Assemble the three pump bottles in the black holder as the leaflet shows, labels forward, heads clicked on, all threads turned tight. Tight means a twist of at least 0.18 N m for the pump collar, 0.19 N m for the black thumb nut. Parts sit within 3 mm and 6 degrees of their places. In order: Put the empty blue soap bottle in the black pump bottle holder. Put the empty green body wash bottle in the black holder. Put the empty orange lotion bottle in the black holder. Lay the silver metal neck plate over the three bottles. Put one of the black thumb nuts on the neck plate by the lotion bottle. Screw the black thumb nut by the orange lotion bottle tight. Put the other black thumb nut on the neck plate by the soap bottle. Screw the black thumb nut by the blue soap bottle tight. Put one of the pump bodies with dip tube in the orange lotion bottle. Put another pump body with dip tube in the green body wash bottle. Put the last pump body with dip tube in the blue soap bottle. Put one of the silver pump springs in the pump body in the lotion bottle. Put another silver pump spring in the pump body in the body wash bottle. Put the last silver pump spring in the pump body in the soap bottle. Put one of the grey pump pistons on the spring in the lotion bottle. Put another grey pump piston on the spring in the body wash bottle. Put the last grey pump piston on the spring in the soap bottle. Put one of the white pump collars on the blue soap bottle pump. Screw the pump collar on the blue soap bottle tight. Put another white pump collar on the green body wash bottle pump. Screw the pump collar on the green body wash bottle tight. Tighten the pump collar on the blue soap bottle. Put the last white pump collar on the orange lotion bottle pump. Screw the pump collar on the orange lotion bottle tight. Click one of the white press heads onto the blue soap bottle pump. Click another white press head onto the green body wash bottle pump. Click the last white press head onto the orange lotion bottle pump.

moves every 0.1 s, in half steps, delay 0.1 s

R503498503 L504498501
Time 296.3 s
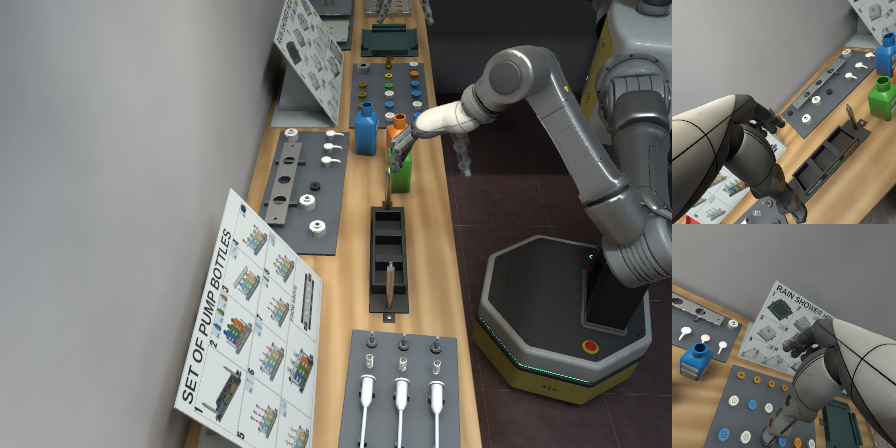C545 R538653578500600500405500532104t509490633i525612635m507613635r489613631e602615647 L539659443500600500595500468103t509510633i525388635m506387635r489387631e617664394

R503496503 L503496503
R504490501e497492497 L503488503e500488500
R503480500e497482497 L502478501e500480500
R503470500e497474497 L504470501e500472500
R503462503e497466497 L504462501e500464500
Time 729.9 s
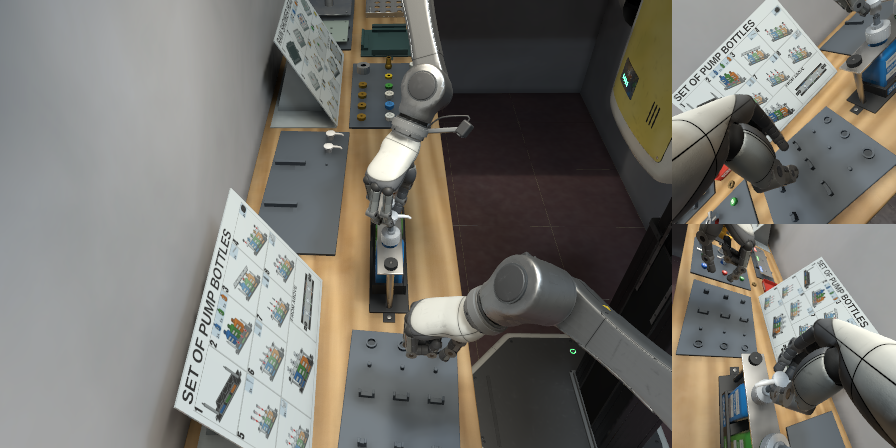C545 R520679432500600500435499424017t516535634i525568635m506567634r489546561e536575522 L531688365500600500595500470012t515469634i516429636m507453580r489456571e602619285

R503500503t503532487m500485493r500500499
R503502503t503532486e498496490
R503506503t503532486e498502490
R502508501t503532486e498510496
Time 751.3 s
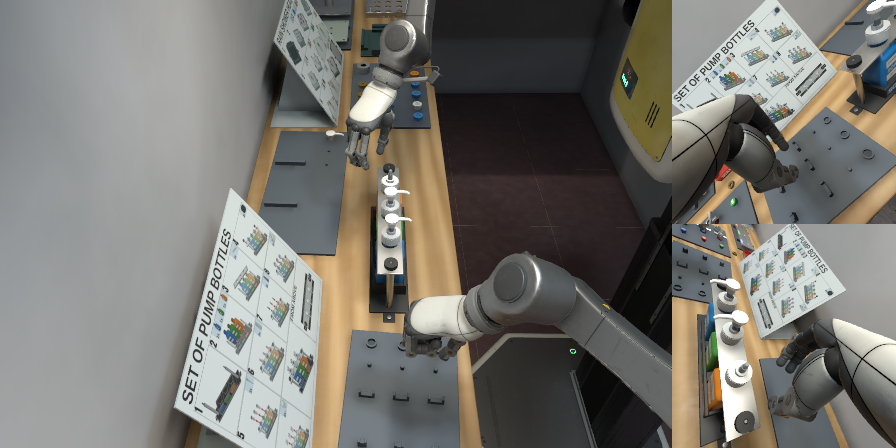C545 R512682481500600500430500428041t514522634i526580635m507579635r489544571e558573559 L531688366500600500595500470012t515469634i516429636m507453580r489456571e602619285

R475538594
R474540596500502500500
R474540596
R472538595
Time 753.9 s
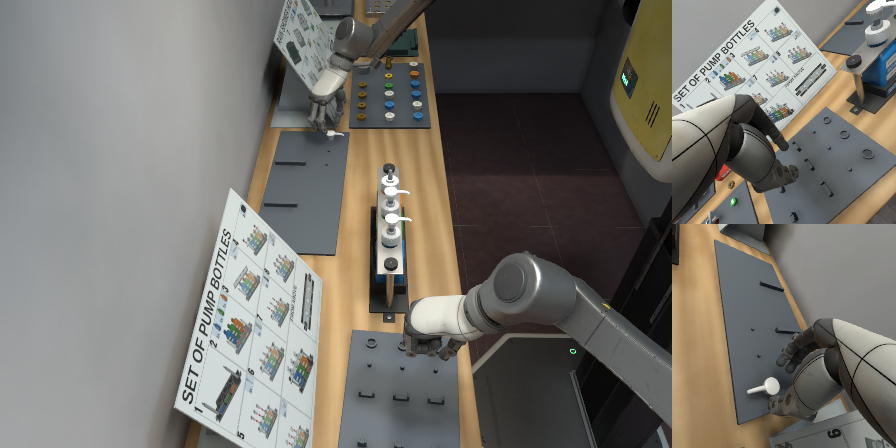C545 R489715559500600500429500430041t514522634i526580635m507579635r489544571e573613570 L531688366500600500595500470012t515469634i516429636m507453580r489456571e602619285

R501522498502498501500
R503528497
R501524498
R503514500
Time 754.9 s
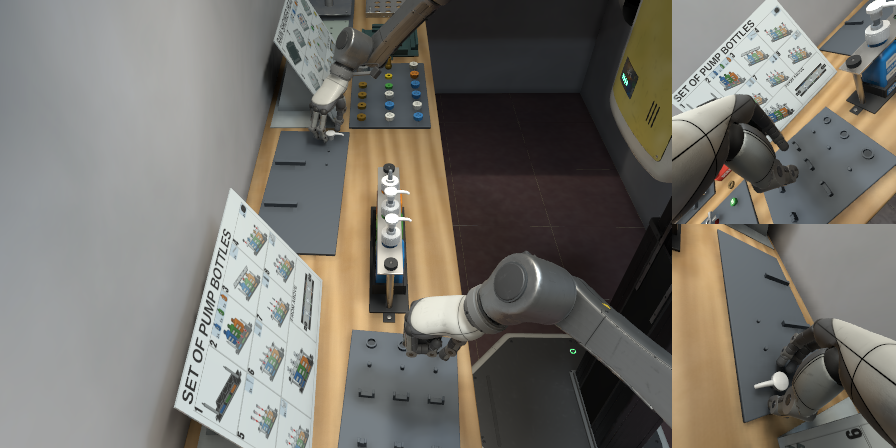C545 R489721559499600500429500429041t514522634i526580635m507579635r489544571e572619567 L531688366500600500595500470012t515469634i516429636m507453580r489456571e602619285

Rt502511500i500490500m500490500
Rt501504500i500489500m500495500
Rt501503500i500496500m500495500
Rt500498500m500499500
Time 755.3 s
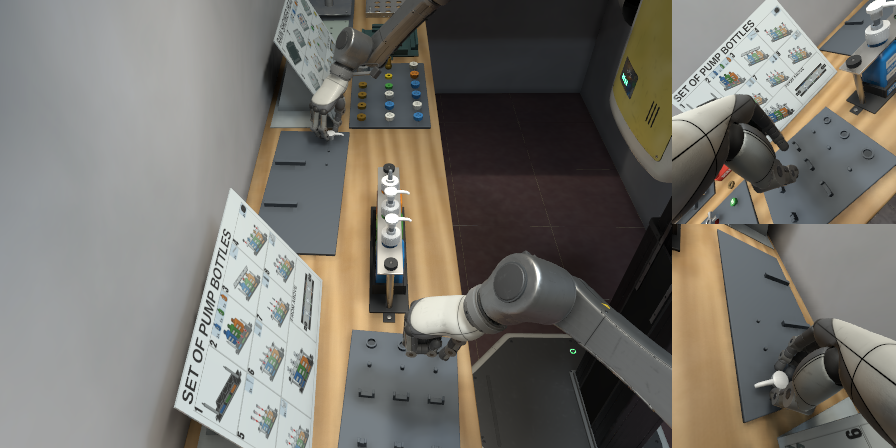C545 R489721559499600500429500429021t516532634i526570635m507570635r489544571e572619567 L531688366500600500595500470012t515469634i516429636m507453580r489456571e602619285

Rt501505499m499498499
Rt501509498i499499500m499497499r500500497
Rt501506499m500499500
R504494498t500504499i500498499m500498499r500500497
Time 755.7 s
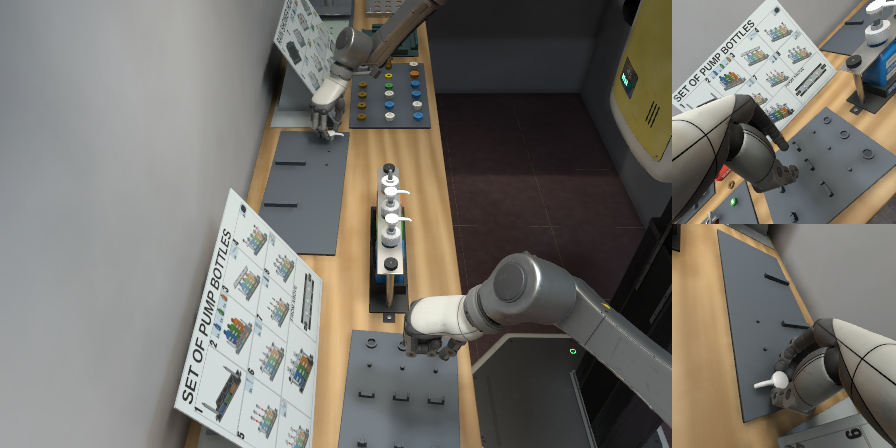C545 R489721559499600500429500429020t516533634i526569635m507568635r489544570e572619567 L531688366500600500595500470012t515469634i516429636m507453580r489456571e602619285

R504480498t500504499i500497499r500500497
R505464491t500506499i500496499m500496499r500500497
R514446468t500506498r500500497
R525436443t500507498r500501497
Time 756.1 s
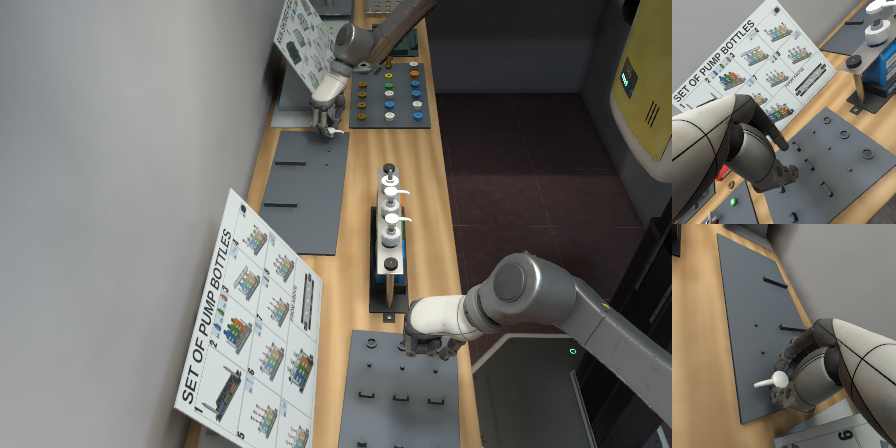C545 R489716558499600501429500430019t516533634i526569635m507568635r489544566e574611571 L531688366500600500595500470012t515469634i516429636m507453580r489456571e602619285

R532438425498498499500t500508498i499496499
R534446416t500508498m500496498r500501498
R535452412t500508498r500501498
R535456412t500508498
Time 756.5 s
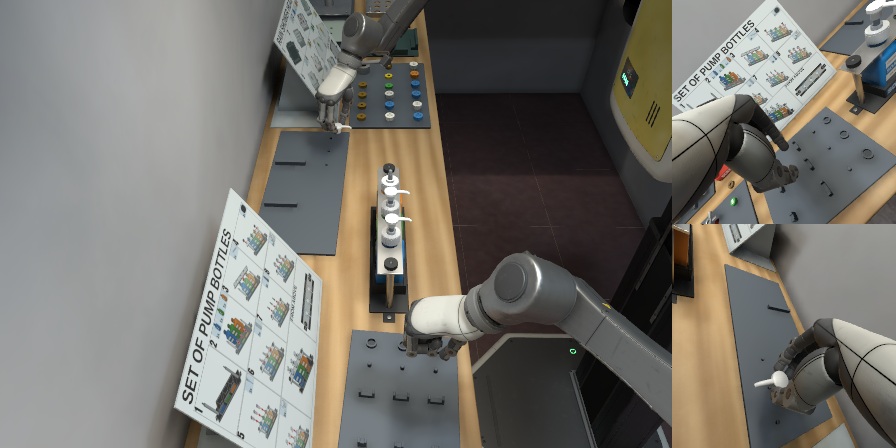C545 R495704541499600501430500429019t516533634i525569635m507568635r489545563e577597575 L531688366500600500595500470012t515469634i516429636m507453580r489456571e602619285

R535456409t500508498r500501498
R537456410t500508498r500501499
R537456410498498499500t500508498
R535456412t500508498
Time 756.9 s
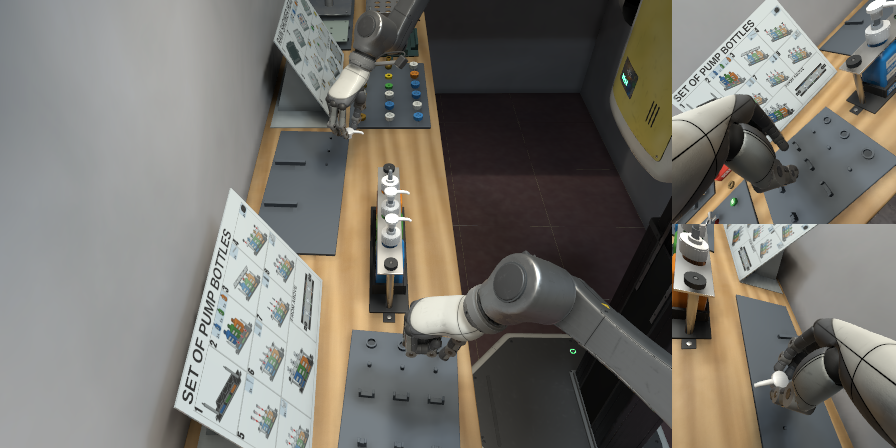C545 R502696524499600500430500429019t516533634i525569635m507568635r489546561e576589575 L531688366500600500595500470012t515469634i516429636m507453580r489456571e602619285

R535458412t500508498
R535458412t500508498
R535456409498498499500t500508498
R537456410t500508498
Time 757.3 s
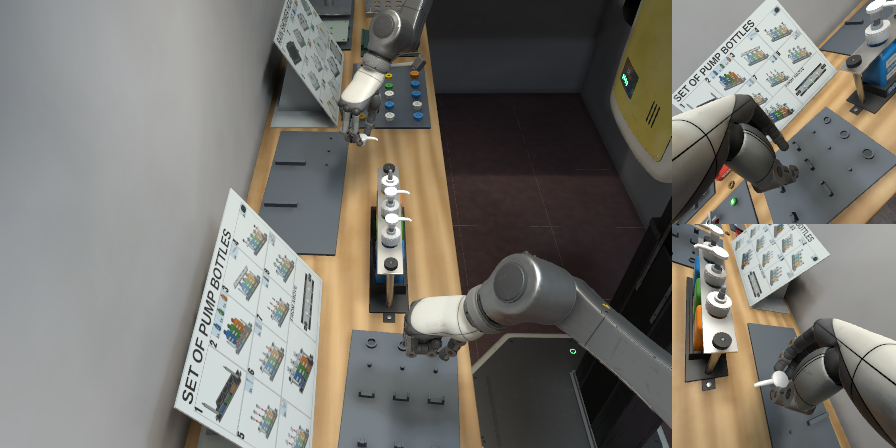C545 R509687505499600500430499429019t516533634i525569635m507568635r489546561e571579570 L531688366500600500595500470012t515469634i516429636m507453580r489456571e602619285

R537458410t499508498
R535460412500498497500t499508498e455456448
R537466410t499508498e451462443
R534476413500498500500t499508498e453478444
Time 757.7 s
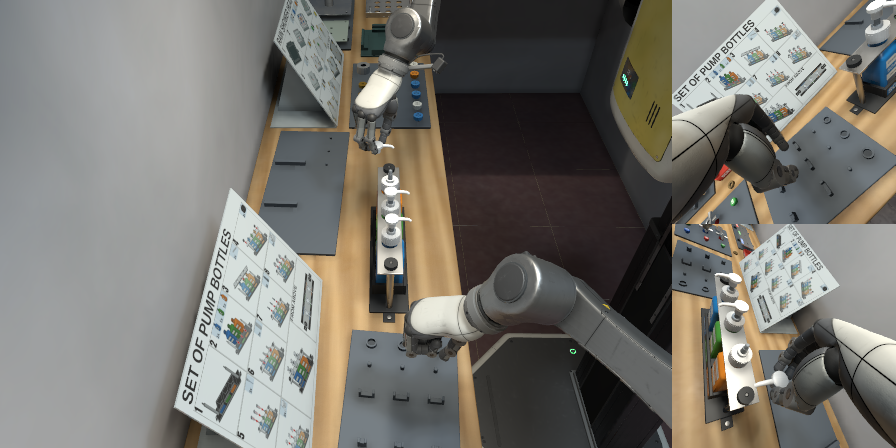C545 R517678485500600499431500428019t516533634i525569635m507568635r489546561e563569562 L531688366500600500595500470012t515469634i516429636m507453580r489456571e602619285

R526494435t499508498e461498456
R517510462t499508498e472514474
R510510485t499508498e486516488
Rt499508498i500495499e497508500
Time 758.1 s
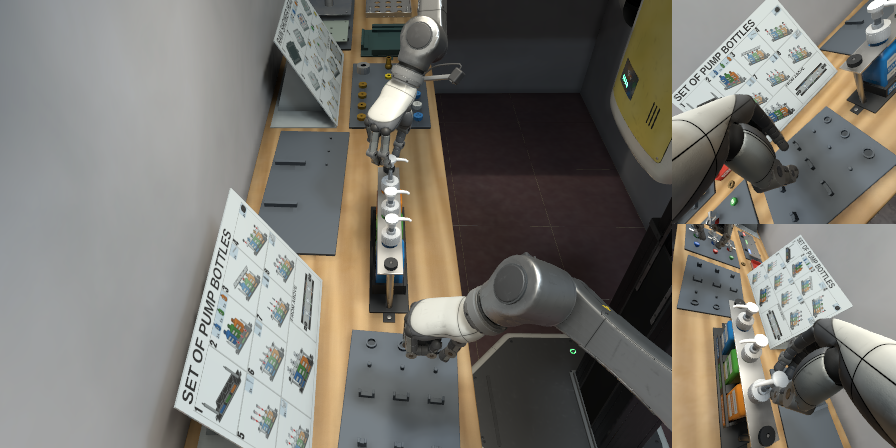C545 R522676470500600500431500427019t516533634i525569635m507568635r489546561e554568552 L531688365500600500595500470012t515469634i516429636m507453580r489456571e602619285

R503500503t499508498
Rt499508498
Rt499508498i499496499
Rt499508498
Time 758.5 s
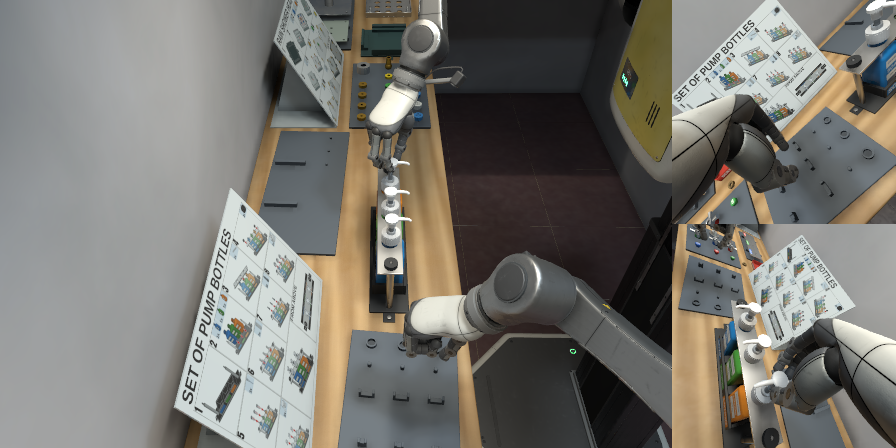C545 R522677470500600499431500427018t516533634i526568635m507568635r489546561e554568552 L531688366500600500595500470012t515469634i516429636m507453580r489456571e602619285

Rt499508498
R502502504502496501500t499508498
R502506504t499508498
R503508503t499508498
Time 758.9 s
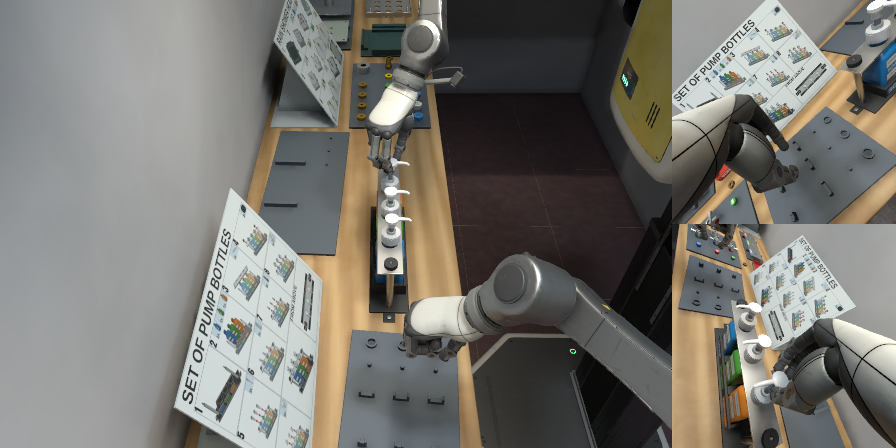C545 R522677470500600500432500426018t516533634i526568635m507568635r489546561e554569552 L531688365500600500595500470012t515469634i516429636m507453580r489456571e602619285

R503506503t499508498
Rt499508498
Rt499508498m500497499
Rt499508498
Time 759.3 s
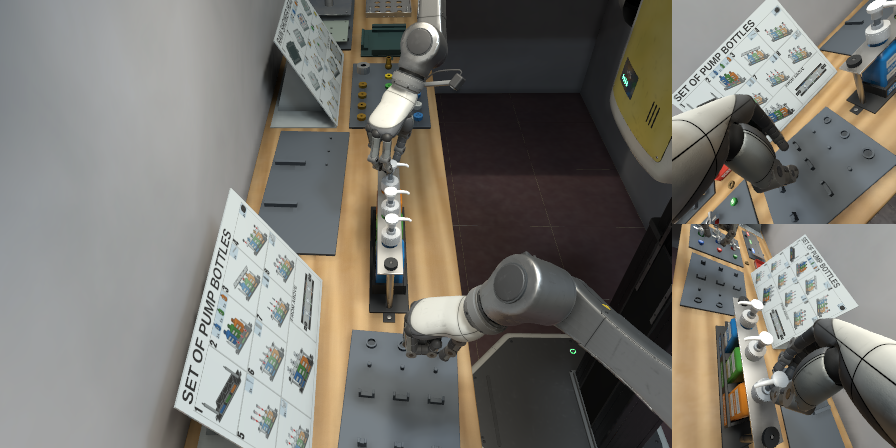C545 R522678470500600500433500426018t516533634i526568635m507568635r489546561e554569553 L531688365500600500595500470012t515469634i516429636m507453580r489456571e602619285

Rt499508498
Rt499508498
Rt499508498
R503500503t499508498
Rt499508498
Rt499508498
R502500501t498508498
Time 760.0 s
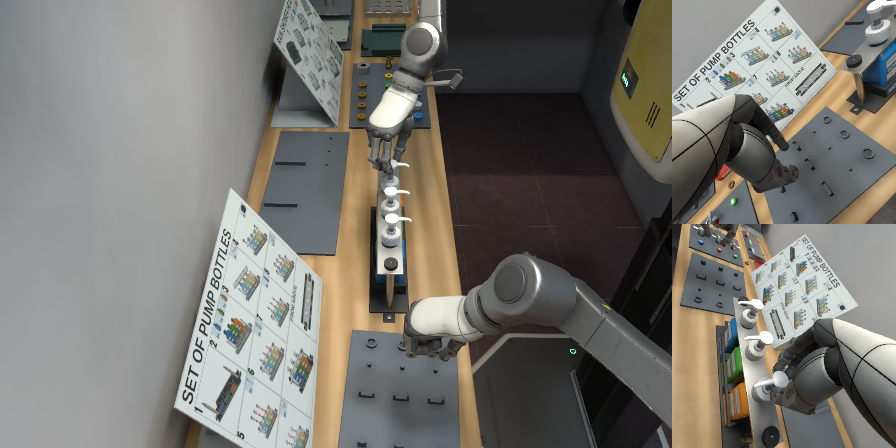C545 R522678470500600500433500426018t516533634i526568635m507568635r489546561e554570553 L531688365500600500595500470012t515469634i516429636m507453580r489456571e602619285

Rt498508498
Rt499511497i499494498m500495499
Rt500522493i498489496m499490496r500500501
Rt502533486i497483493m499485493
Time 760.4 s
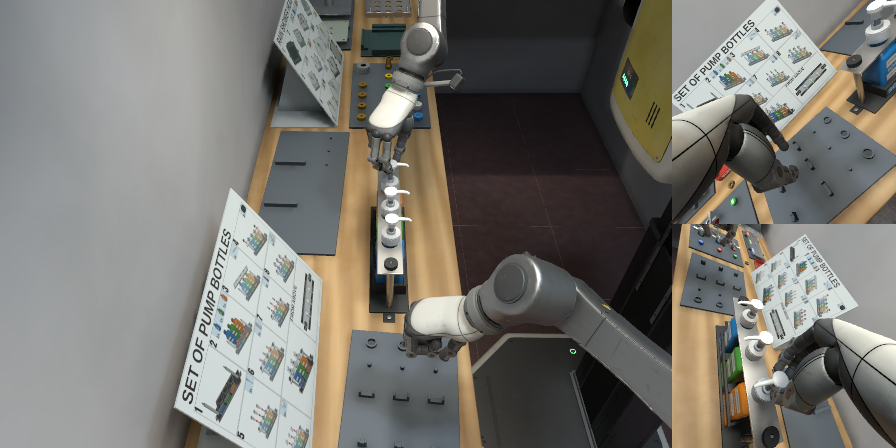C545 R522678470500600500433500426018t516533634i526568635m507567635r489546561e554570553 L531688365500600500595500470012t515469634i516429636m507453580r489456571e602619285

Rt502534486i497483494m499485493
Rt502533486r500500499
R502502501t502533486
R502504501t502532486i497482493
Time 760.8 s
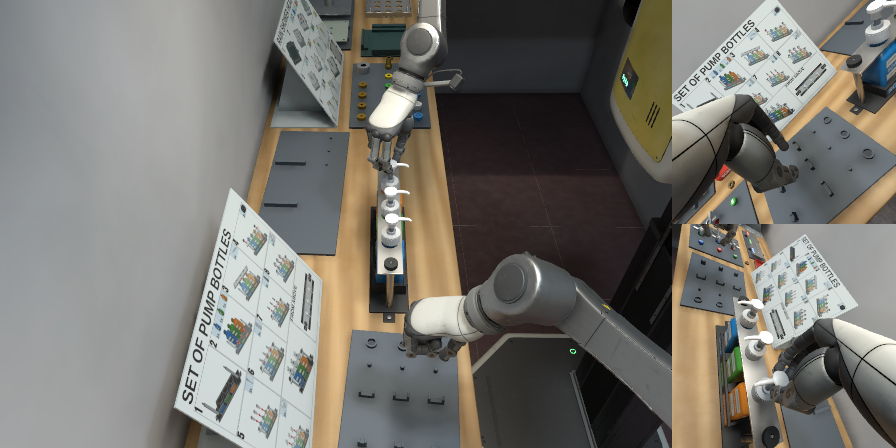C545 R522679470500600500433500426016t516535634i525568635m507566635r489546561e554570553 L531688365500600500595500470012t515469634i516429636m507453580r489456571e602619285

R503508503t501532486
R503510503t501532486
R502512501t501532486
R502514501t501532486
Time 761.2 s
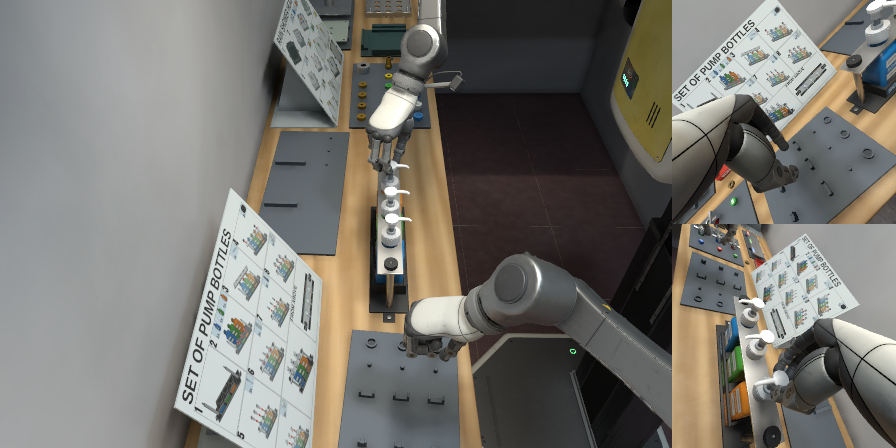C545 R522680470500600500433500426016t516535634i525568635m507566635r489546560e554571553 L531688365500600500595500470012t515469634i516429636m507453580r489456571e602619285

R503516503t501532487
R502518504t501532487
R502518504t501532486
R503514503t501532486
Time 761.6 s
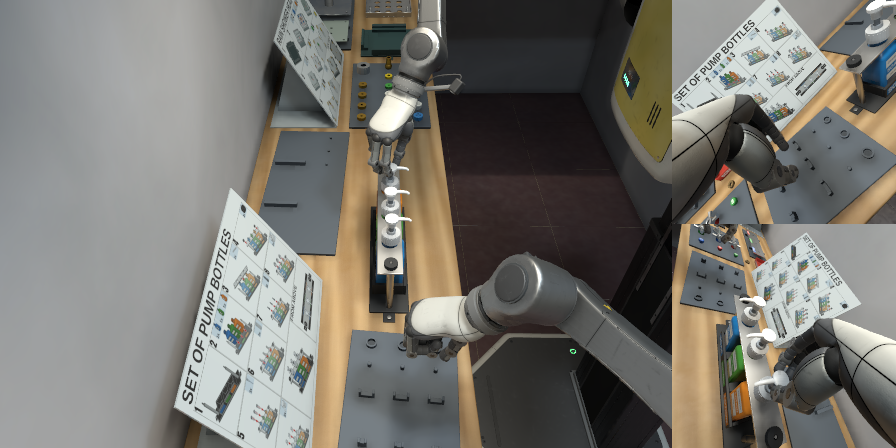C545 R522681470500600500433500426016t516535634i525568635m507566634r489546560e554573553 L531688365500600500595500470012t515469634i516429636m507453580r489456571e602619285

Rt501532486
Rt504533485i498484494m499485493
Rt504533486i498484495
R502512504t504533486
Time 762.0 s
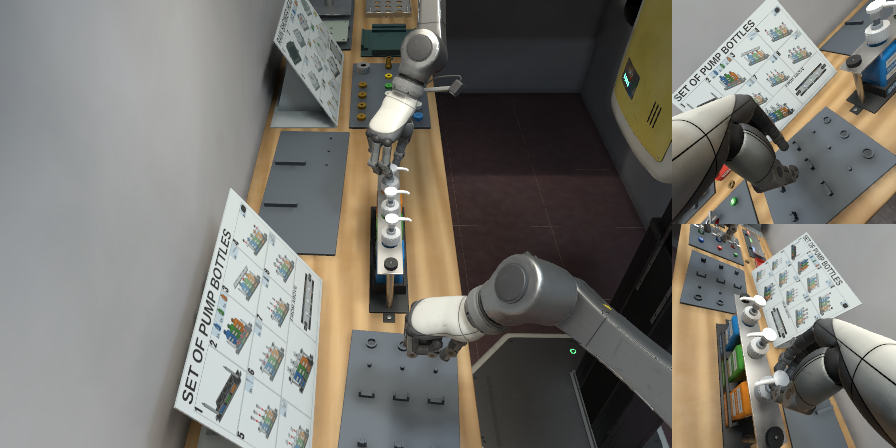C545 R522681470499600500433500426016t516535634i525568635m506566634r489546560e553573553 L531688365500600500595500470012t515469634i516429636m507453580r489456571e602619285

Rt504533486
Rt504533486i497483494
R503508503t503530488i498485495m500487495
R503502503t502525491i498487496m501489496
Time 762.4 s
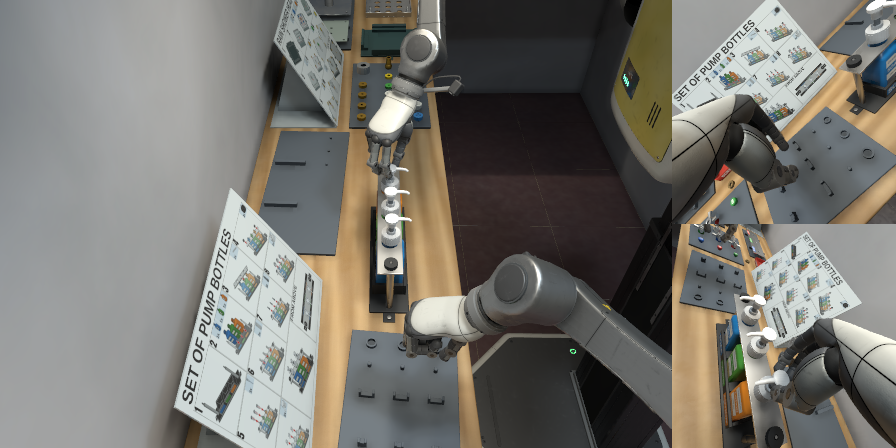C545 R522681470499600500433500426016t516535634i525568635m505566634r489546560e554573553 L531688365500600500595500470012t515469634i516429636m507453580r489456571e602619285

R503494503t502522493i498489497m501490497
R503490503t502519494i498490497m500491497
R503488503t501518494i498490497m500491496e498486493
Rt501516495i499491497m500492496
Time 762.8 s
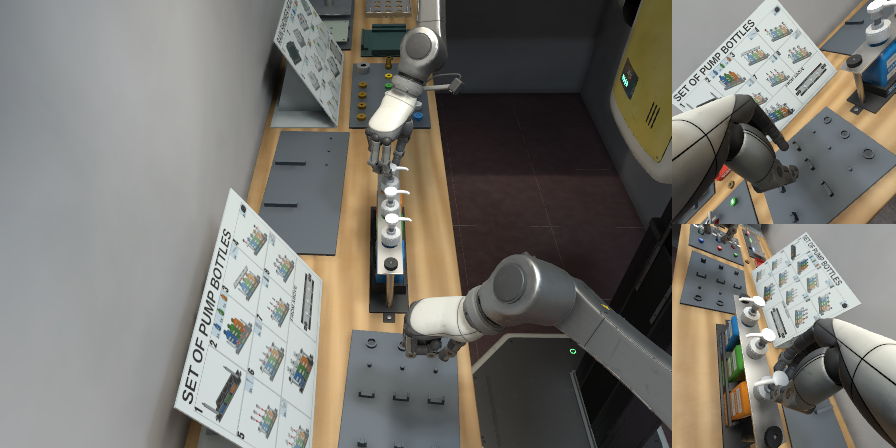C545 R522680470500600500432500426017t516535634i525569635m507567635r489546560e554572553 L531689365500600500595500470012t515469634i516429636m507453580r489456571e602619285

Rt501515496m500492497
Rt501515496i499492498m500493497
Rt501515495
Rt501515495i498493498
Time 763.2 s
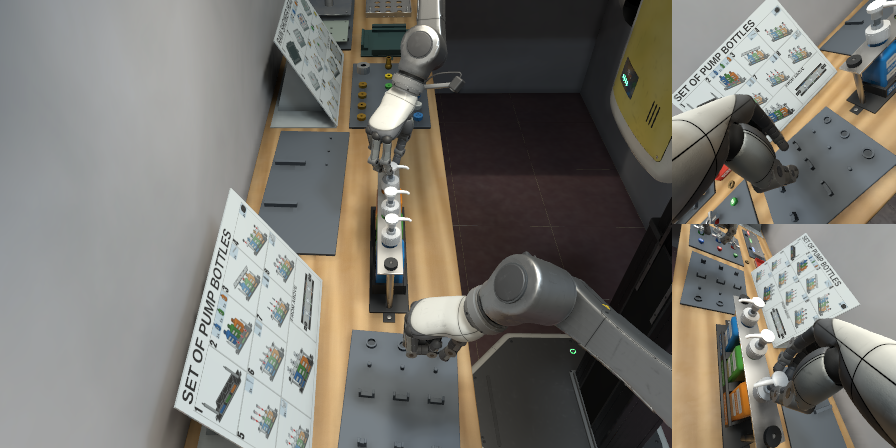C545 R522680470500600500432500426017t516534634i526568635m507567635r489546560e554570553 L531688365500600500595500470012t515469634i516429636m507453580r489456571e602619285

R502500501t501514496
R503504500500502500500t502514496
R504504501
hold
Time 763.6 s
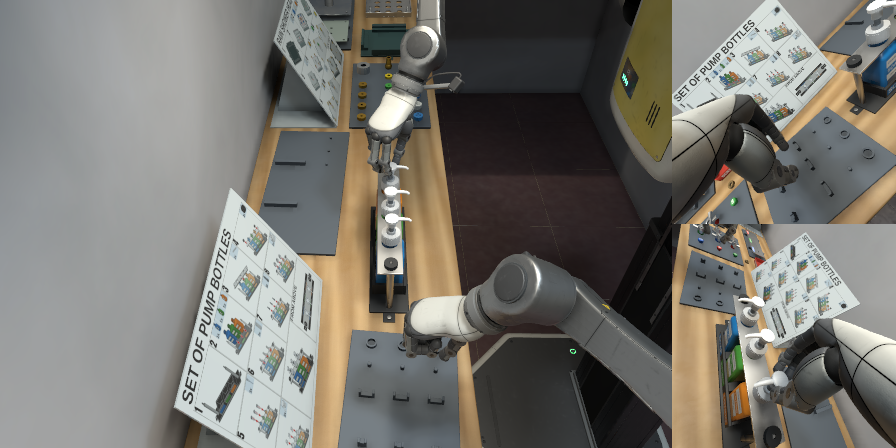C545 R522680470500600500432500427018t516534634i525568635m507567635r489546560e553571552 L531688365500600500595500470012t515469634i516429636m507453580r489456571e602619285

hold
hold
Rt501507498i500496499m500497499
Rt500500501i500499500m500499500
Rt500499500i500501500m500501500
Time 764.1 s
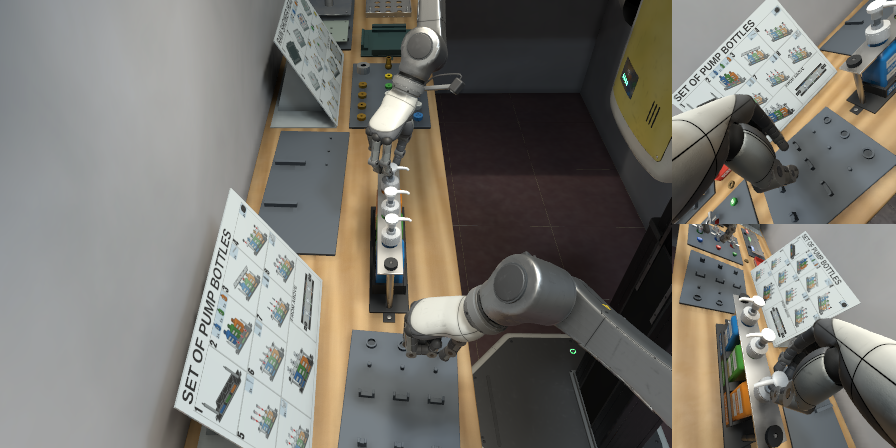C545 R522681470500600500432500427019t516533635i526568635m507567635r489546560e553571553 L531688365500600500595500470012t515469634i516429636m507453580r489456571e602619285

hold
Rt500500499i500502500m500501500
Rm500501500
Rt499495500i500505500m500506500r500500501
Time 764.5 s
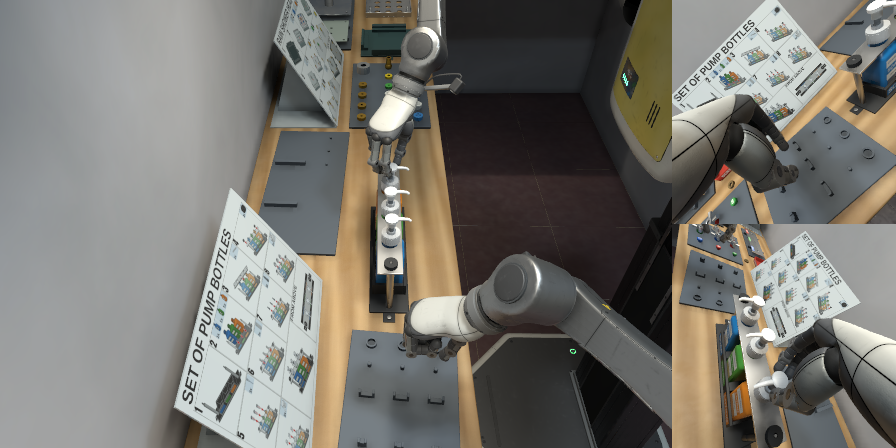C545 R522681470500600500432500427022t515531634i526570636m507569635r489546560e553571553 L531688365500600500595500470012t515469634i516429636m507453580r489456571e602619285

Rt499492500i500508500m500511500r500498505
Rm500509500r500499506
Ri500503500m500504500r500499506
Rr500499506
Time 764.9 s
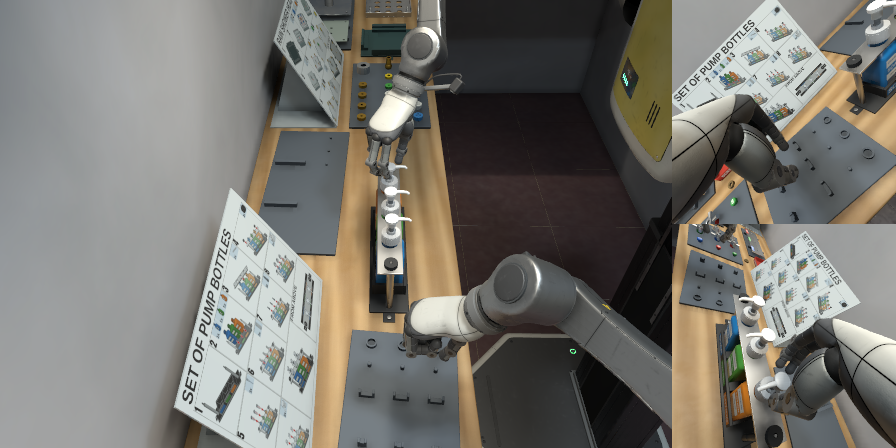C545 R522681470500600500432500427038t514524634i526578636m507578635r489545566e553571553 L531688365500600500595500470012t515469634i516429636m507453580r489456571e602619285

hold
Rr500499503
hold
R502498501
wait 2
R500498503
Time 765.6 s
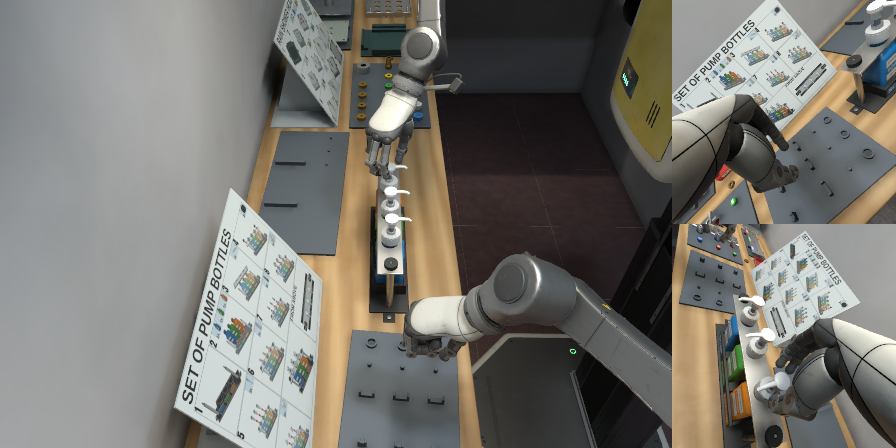C545 R522681470500600500432500427038t514523634i526577635m507578635r489543571e553571552 L531688365500600500595500470012t515469634i516429636m507453580r489456571e602619285

R497498503
hold
R502498501
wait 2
Rt501504500i500496500m500497500
Rt501507500i500493500m500493500
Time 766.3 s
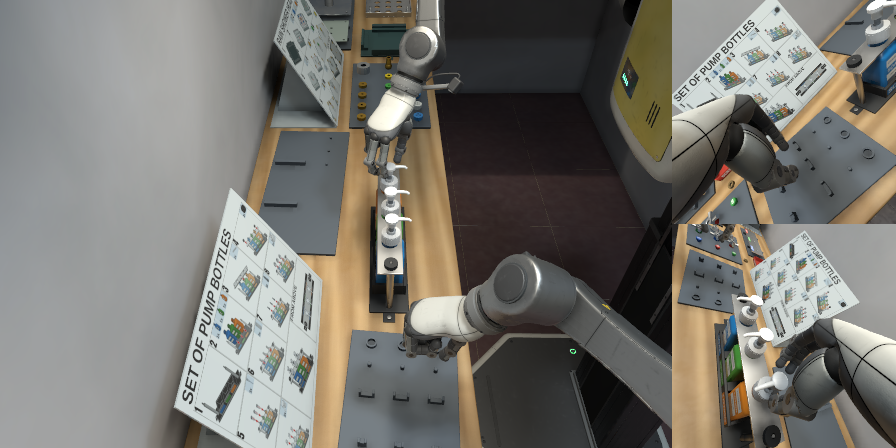C545 R521680471500600500432500427038t514524634i526577635m507578635r489543571e553571553 L531688365500600500595500470012t515469634i516429636m507453580r489456571e602619285

Rt502510500i500490500m500490500
Rt501504500i500494500m500495500
Rt501504500i500495500m500495500
Rt500501499i500498499m500499499
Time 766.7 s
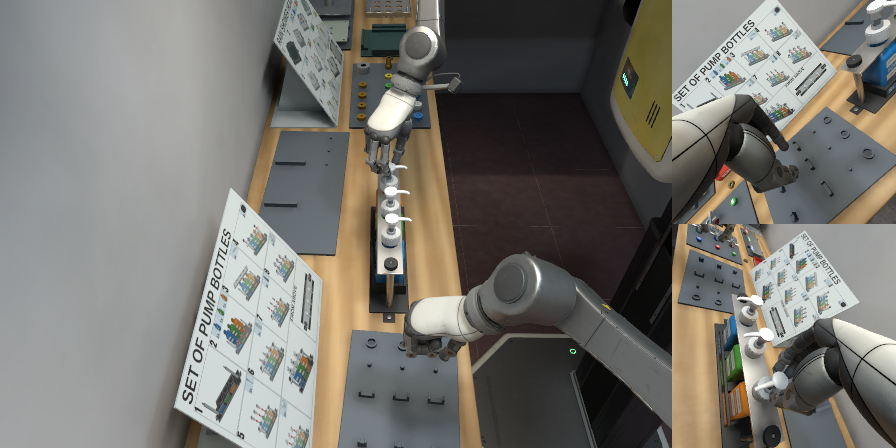C545 R521680471500600500432500427021t515531634i526569636m507569635r489543571e553571553 L531688365500600500595500470012t515469634i516429636m507453580r489456571e602619285

Rt500507498i499496499m500497499r500500499
Rt501512497i499495498m499496498r500500497
R503498503497506500500t501512497
R502498504493518496500t501512497i499493498m500495498r500500497
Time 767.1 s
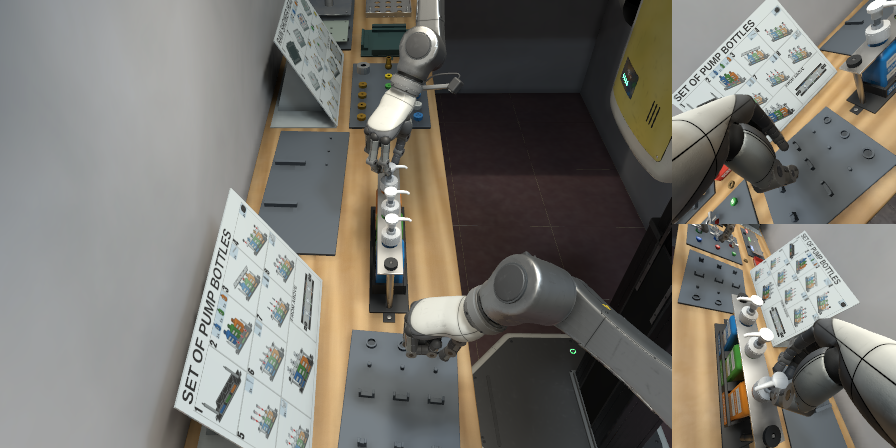C545 R521680471500600500431500427019t516533634i526568635m507568635r489543569e554571553 L531688365500600500595500470012t515469634i516429636m507453580r489456571e602619285

R502498504493520496500t501511497m500494498r500500497
R503494503497512497500t500511497i499492498r500500497
R502492501t500512497r500500497
Rt500512496r500501497
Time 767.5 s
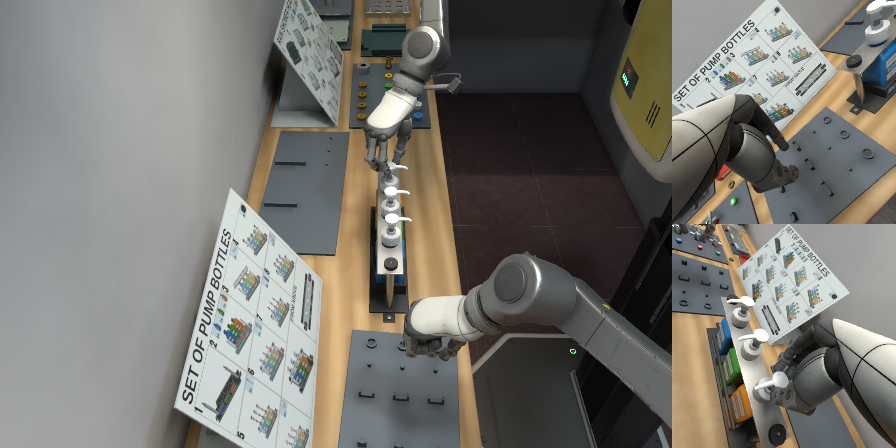C545 R522680471502600496424499435018t516533634i526568635m507567635r489543566e555573555 L531688366500600500595500470012t515469634i516429636m507453580r489456571e602619285

R503500500t500513496r500501497
R502504501t500513496r500501497
R503506500502500501500t500513497r500501498
R504502498506500505500t500513497
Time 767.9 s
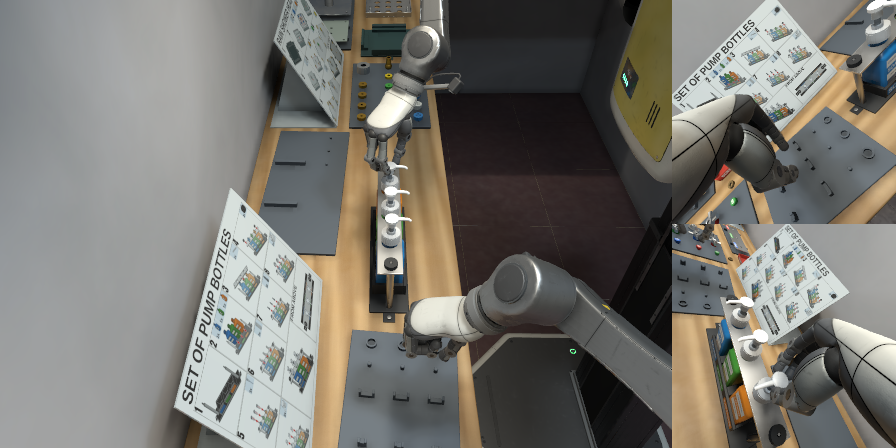C545 R521680471502600497424499435018t516533634i526567635m507567635r489545562e554573554 L531688365500600500595500470012t515469634i516429636m507453580r489456571e602619285

R505500497506500505500t500513497r500502499
Rt500513496
R502498501502500501500t500513496
Rt500513496
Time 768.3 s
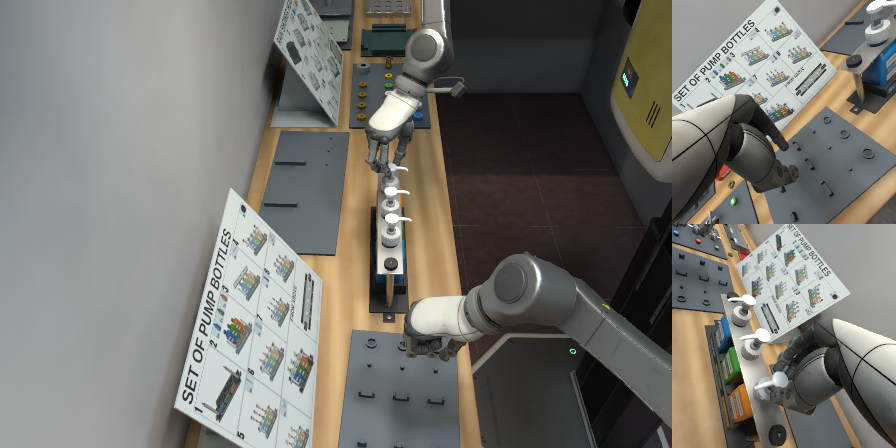C545 R522680470500600500424500435018t516533634i526567635m507567635r489547560e553572552 L531688365500600500595500470012t515469634i516429636m507453580r489456571e602619285

Rt500512496
Rt500512496
Rt500512496
Rt500508498i499495499m500497499
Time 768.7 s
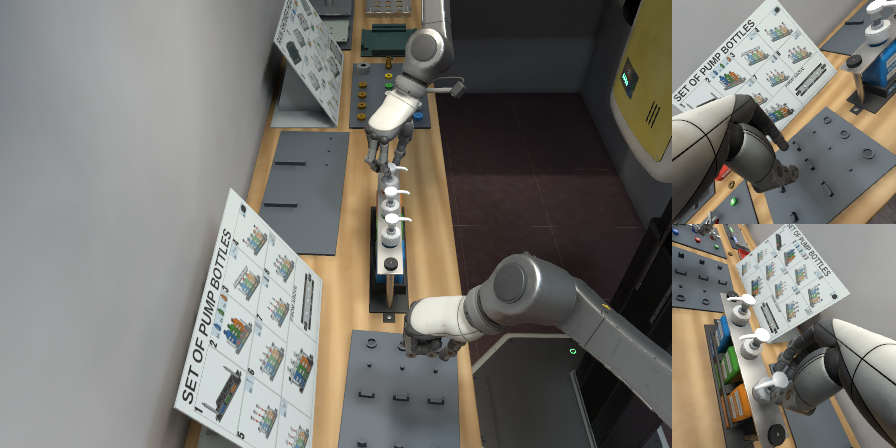C545 R522680470499600500424500435018t516533634i526567635m507567635r489547560e553572552 L531688365500600500595500470012t515469634i516429636m507453580r489456571e602619285

Rt500502500i500499500m500499500e503510505
Rt500499500i500501500m500501500
hold
Ri500501500m500501500
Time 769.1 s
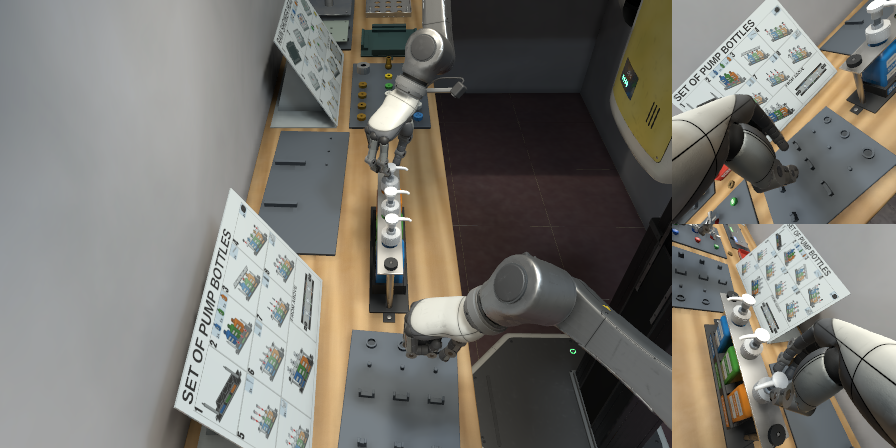C545 R522680471500600500424500435020t515532634i526568636m507568635r489547560e554573553 L531688365500600500595500470012t515469634i516429636m507453580r489456571e602619285

Rt500499500i500501500m500501500
Rt499497500i500504500m500504500
Rt499492500i500508500m500508500r500498504
Rr500499506
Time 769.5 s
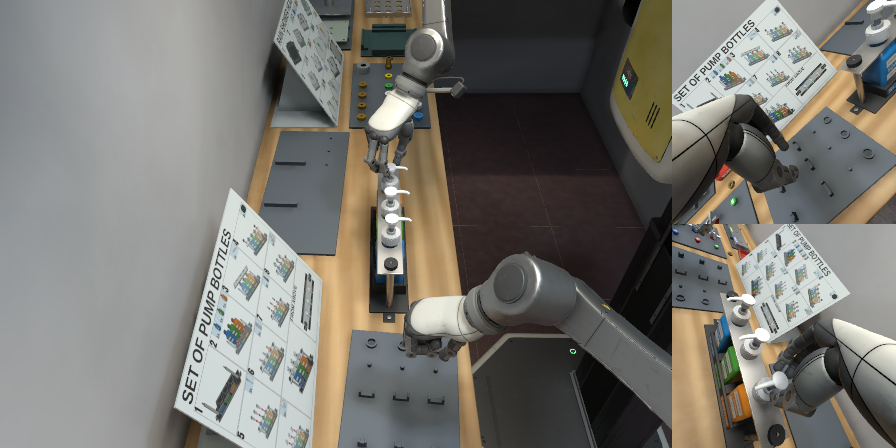C545 R522680470499600500424500435025t515530634i526571636m507571635r489547560e554573553 L531688365500600500595500470012t515469634i516429636m507453580r489456571e602619285

Ri499505500m500505500r500499506
Rt500499500r500499506
Rr500498505
hold
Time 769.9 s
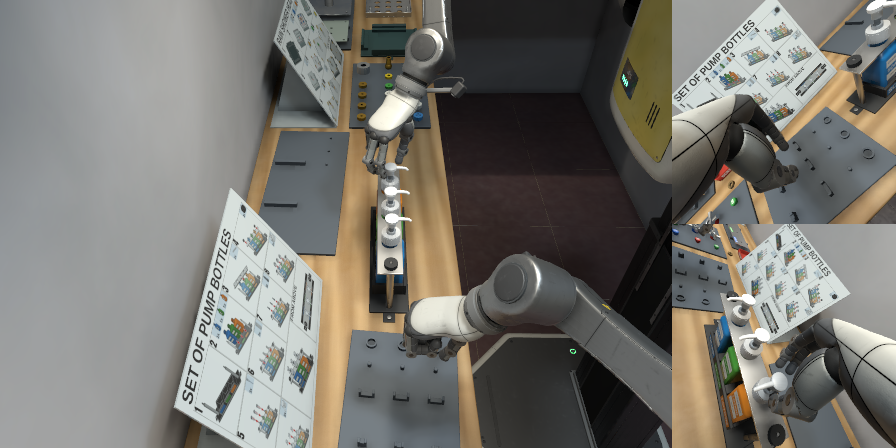C545 R522680470499600500424500435038t514524634i525578636m507577635r490545568e554573553 L531688365500600500595500470012t515469634i516429636m507453580r489456571e602619285

hold
Rt500502500i500497499m500498500r500500501
Rt501505500i500493499m500494500
Rt501508500i500490500m500491500
Ri500493500m500493500
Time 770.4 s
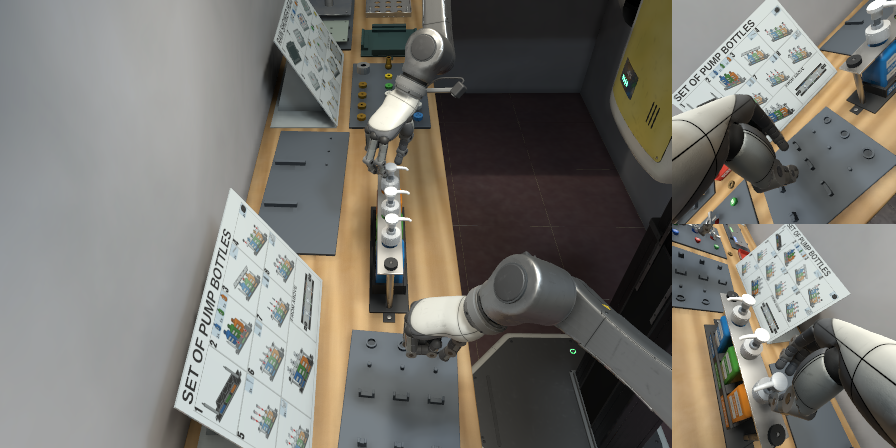C545 R522680470499600500424500435030t515527634i525573635m507574635r489543571e554573553 L531688365500600500595500470012t515469634i516429636m507453580r489456571e602619285

Rt500504499i500499500m500498499r500500499
Rt500498500i501500500m500499500r499500500
hold
Rt500505499i499496499m500497499r500500499
